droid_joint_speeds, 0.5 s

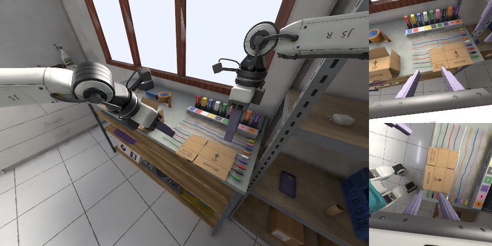R joints 132 40 -122 99 -56 84 -2, 441 -203 198, -5 5 -100, 77 -64 -7, 50. L joints 113 36 -103 111 -92 54 34, 509 25 182, 41 -40 -82, -71 -71 0, 70. Torso joints 317. Base. Head -7 38. Camera 156 -11 479, 78 -9 -61, -12 -99 0

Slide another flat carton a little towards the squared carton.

[0.00, 0.00, 0.00, 0.00, 0.00, 0.00, 0.00, 0.61, 0.00, 0.01, 0.00, 0.00, 0.00, 0.00, -0.01, 0.45, 0.000, 0.000, 0.000, -0.074, 0.00, 0.00]
